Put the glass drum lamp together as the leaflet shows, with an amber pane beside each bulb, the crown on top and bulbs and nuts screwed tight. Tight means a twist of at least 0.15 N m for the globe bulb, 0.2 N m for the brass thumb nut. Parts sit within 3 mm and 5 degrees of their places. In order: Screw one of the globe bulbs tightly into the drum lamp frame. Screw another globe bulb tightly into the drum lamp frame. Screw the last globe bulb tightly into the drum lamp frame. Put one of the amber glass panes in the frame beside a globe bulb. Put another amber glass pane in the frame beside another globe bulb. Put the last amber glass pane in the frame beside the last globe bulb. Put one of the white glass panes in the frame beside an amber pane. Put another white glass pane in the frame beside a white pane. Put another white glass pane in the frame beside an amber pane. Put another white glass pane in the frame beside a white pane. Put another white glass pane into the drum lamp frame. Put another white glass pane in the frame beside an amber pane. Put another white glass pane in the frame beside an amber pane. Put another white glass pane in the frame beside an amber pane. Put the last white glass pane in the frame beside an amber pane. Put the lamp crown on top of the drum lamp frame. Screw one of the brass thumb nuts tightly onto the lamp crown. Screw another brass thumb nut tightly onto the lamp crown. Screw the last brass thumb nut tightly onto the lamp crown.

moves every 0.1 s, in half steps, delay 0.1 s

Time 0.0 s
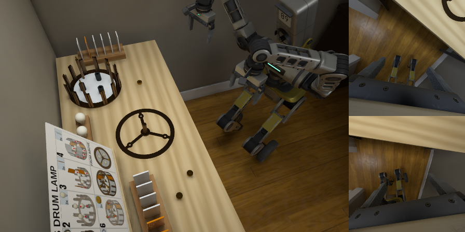C554 R535673492500600500435500576110e564645552 L575682411500600500435500576110e646642410

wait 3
R500502500e498494504 Le502492498
Re496490506 L500502500
Re497488508 Le504484494
Re496488506 Le504484494
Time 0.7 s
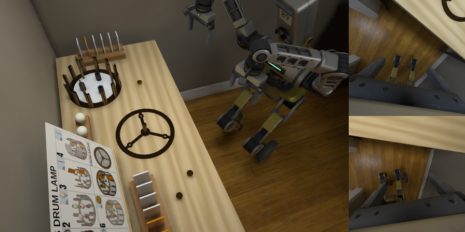C554 R535673492500600500435500576110e564644553 L575682411500600500435500576110e646640409

Re495486508 Le504480494
Re495484508 Le503476492
Re493480511 Le503474492
Re493478511 Le501472492
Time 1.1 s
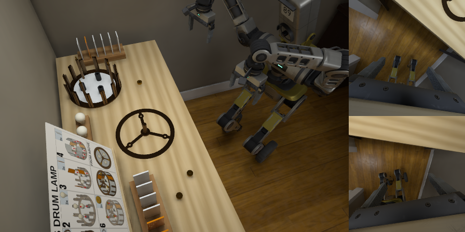C554 R535673492500600500435500576110e563641554 L575682411500600500435500576110e647636408

Re493476511 Le501470490
Re493476511 Le501468490
Re491474511 Le501466490
Re491474511 Le499464490
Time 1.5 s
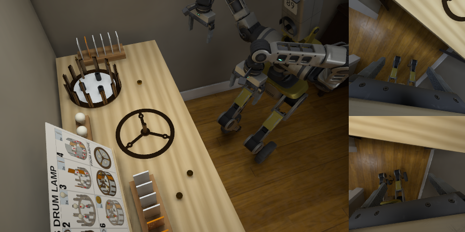C554 R535673492500600500435500576110e561636557 L575682411500600500435500576110e647629406

R500502500e491472511 Le499464490
Re491472509 Le497464492
Re491472509 Le495466492
Re492472507 Le495468490
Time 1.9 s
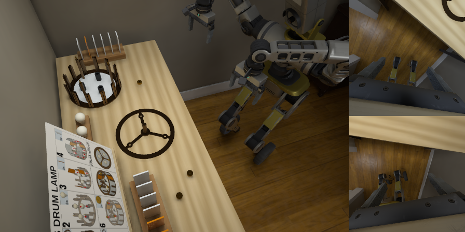C554 R535673492500600500435500576110e559630559 L575682411500600500435500576110e647622404

Re492472507 Le495468492
Re490474507 Le495468492
Re490472505 Le493468492
Re490472505 Le493468492
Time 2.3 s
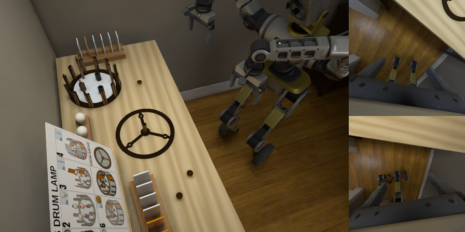C554 R535673492500600500435500576110e557622560 L575682411500600500435500576110e645613402

Re490472505 Le492468495
Re492472503 Le492468495
Re492472503 Le492470495
R500498500e492472503 Le490472495
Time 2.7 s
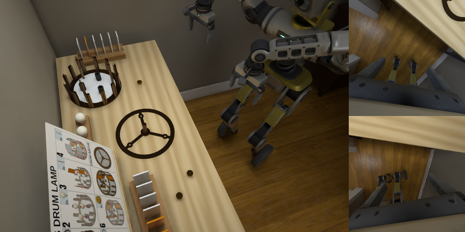C554 R534673492500600500435500576110e556618561 L575682411500600500435500576110e644608401

Re492472501 Le490472495
Re492472501 Le490472495
Re490472501 L500498500e490472495
Re492474501 Le490474497
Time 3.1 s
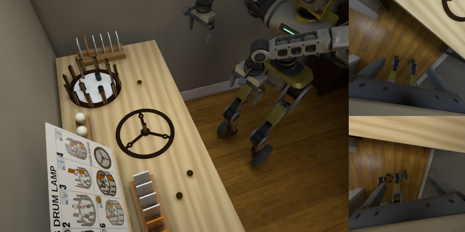C554 R534673492500600500435500576110e554611561 L575682411500600500435500576110e641602400

Re494478498 Le492480499
Re496484498 Le494486498
R500498500e496488500 Le496488498
Re498490500
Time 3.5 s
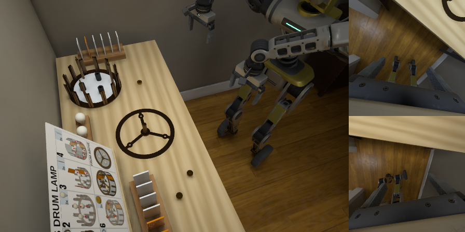C554 R535673492500600500435500576110e552607561 L575682411500600500435500576110e639597399

L500498500
L500498500
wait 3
R498498502500502500500
R496498504498506500500
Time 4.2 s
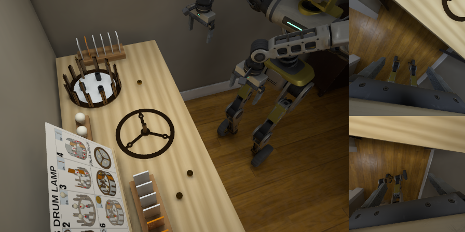C554 R535673492500600500435500576110e552605561 L575682411500600500435500576110e639596399

R495498508498510500500
R493498515498516500500
R489498519496522498500e508506521
R488498521494524498500e510510527
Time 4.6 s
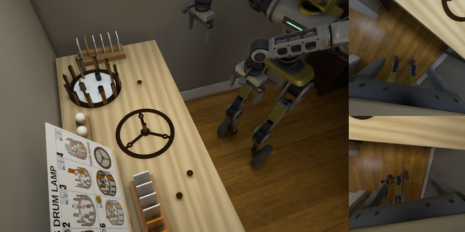C554 R533673494500600499441501581110e553607563 L575682411500600500435500576110e639596399

R488500523494528498500e510516529
R488502527494534496500e510524533
R490502527492536495500e513528535
R492506525491538493500
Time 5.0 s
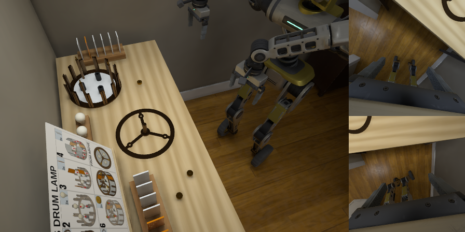C554 R531673499501600494460506592110e555610570 L575682411500600500435500576110e639595399

R494510523491540491500
R495514518489542489500
R499516512489542487500
R502520506489540483500e502554522
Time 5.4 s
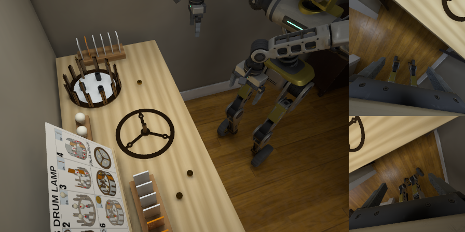C554 R529675504505599485490515598110e557619577 L575682411500600500435500576110e639596399

R506522498489538481500e497560516
R509524487491536481500e493564511
R512524479492534479500e488562503
R518522469494532478500e481562493
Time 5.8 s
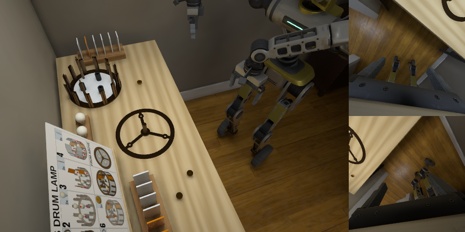C554 R530679503512596474521523595110e557632581 L575682411500600500435500576110e639596399

R521520458494528478500e477562484
R525518452496526478500e472560476
R526514448500522478500e467550466
R528510442503518480500e465540456
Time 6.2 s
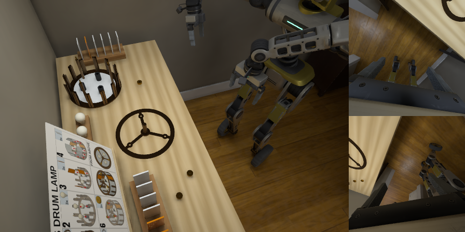C554 R535684495521592467545521587110e552645578 L575682411500600500435500576110e639595399

R531506438505516484500e462532449
R534502439509512485500e462522445
R534498441511510489500e461510439
R532496444514510493500e463500439
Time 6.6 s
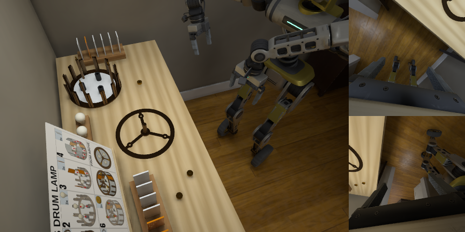C554 R541686482530590468557510581110e544652567 L575682411500600500435500576110e639596399

R532494449514510499500e467492436
R529492456516508503500e472486442
R527490460516508505500e474476440
R523492464517510507500e477470439
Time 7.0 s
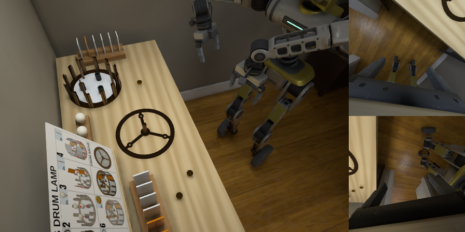C554 R548684471529593476563500577110e537651554 L575682411500600500435500576110e639595399

R518492471517510511500e482466443
R514490477517510513500e484462451
R511490481515510515500e491460457
R507492485513510515500e495460458
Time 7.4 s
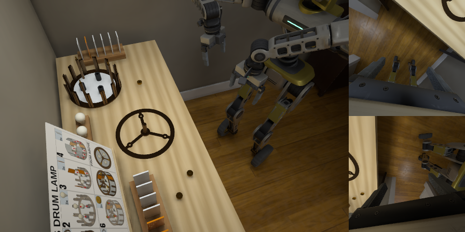C554 R553682464520597488570495571110e532642539 L575682411500600500435500576110e639596399

R503492488513510515500e497460462
R501492492511510513500e500462468
R500492494509508513500e500468476
R498494496507508514500e501474482
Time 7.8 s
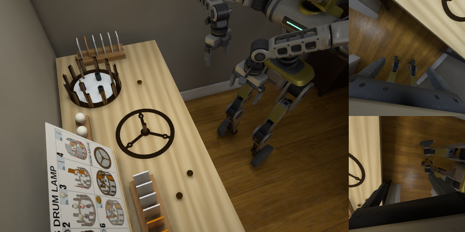C554 R553681461509599495575496566110e532635534 L575682411500600500435500576110e639596399

R498494496505506512500
R498496496505504508500
R498498498502504504500e502486496
R498498500500502502500
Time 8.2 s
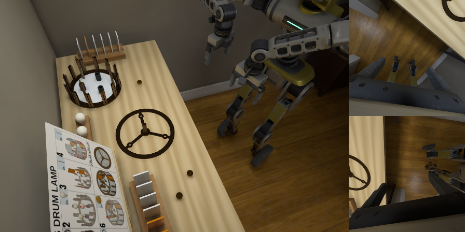C554 R553680461501600500578500562110e532631530 L575682411500600500435500576110e639595399

hold
hold
hold
B502500498
B508500492
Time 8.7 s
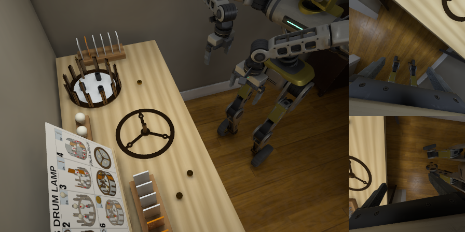C554 R553679461500600500579500562110e532630530 L575682411500600500435500576110e638595399

B518500484
R498502498 B528499474
L496502498 B538499465
R498502500 B546498457
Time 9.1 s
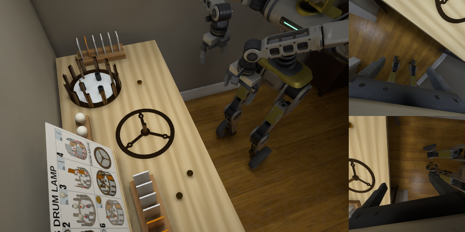C554 R546679461500600500581500558110e529630531 L566682410500600500438500579110e629595395

B553498451
B558497445
B563497440
R498500502 L498500502 B566496437
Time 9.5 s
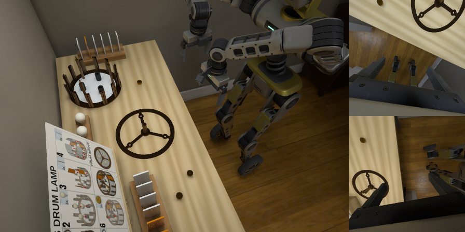C554 R525679463500600500589500546110e518630535 L537682410500600500450500587110e597595386

B568496436
B568496436
B567496438
B564496440
